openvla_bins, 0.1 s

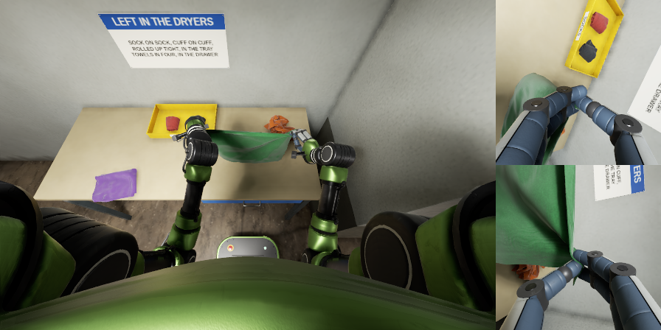R 194 -126 744, -35 -66 67, -4 -70 -71, 0, tips 0 -3 145, 12 2 147, -12 3 147. L -197 -143 723, -20 -19 96, -28 -93 -24, 0, tips 0 4 145, 12 1 146, -12 -5 148. Base. Head 0 63. Camera 1784, 0 -45 -89

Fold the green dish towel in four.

128 128 127 130 130 128 0 128 128 128 128 128 128 128 128 128 128 128 128 128 128 128 0 128 128 128 128 128 128 128 128 128 128 128 128 128 128
